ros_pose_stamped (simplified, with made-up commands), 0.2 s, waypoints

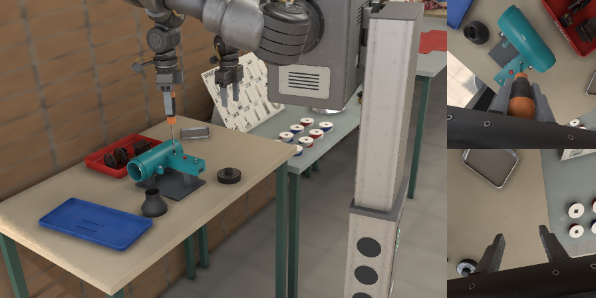R 469 -321 151, 0 0 -100, -19 -98 0, 56. L 501 23 247, 0 1 -100, 42 -91 -1, 29. Base. Camera -276 1201 791, 41 -80 -44, -90 -44 -4
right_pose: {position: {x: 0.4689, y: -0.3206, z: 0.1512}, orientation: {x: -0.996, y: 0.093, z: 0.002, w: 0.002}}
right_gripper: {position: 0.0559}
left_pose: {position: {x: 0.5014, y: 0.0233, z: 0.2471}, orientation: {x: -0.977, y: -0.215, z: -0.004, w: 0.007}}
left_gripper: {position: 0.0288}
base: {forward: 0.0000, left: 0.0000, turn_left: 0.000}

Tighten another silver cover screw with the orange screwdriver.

right_pose: {position: {x: 0.4696, y: -0.3206, z: 0.1513}, orientation: {x: -0.996, y: 0.093, z: 0.002, w: 0.002}}
left_pose: {position: {x: 0.5020, y: 0.0227, z: 0.2450}, orientation: {x: -0.999, y: 0.054, z: -0.005, w: 0.006}}
left_gripper: {position: 0.0002}
base: {forward: 0.0000, left: 0.0000, turn_left: -0.001}
